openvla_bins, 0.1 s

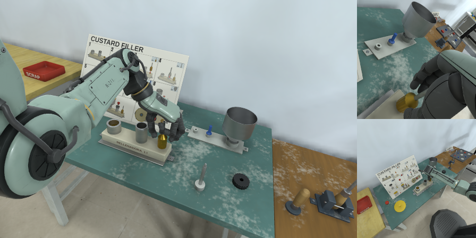R -51 51 680, -12 81 57, 99 12 5, 38, tips 19 28 149, 30 84 150, 8 85 150, -14 49 79. Camera 545, 11 -81 -58

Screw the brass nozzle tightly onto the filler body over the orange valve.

128 127 128 133 106 112 83 128 128 128 128 128 128 128 128 128 128 128 128
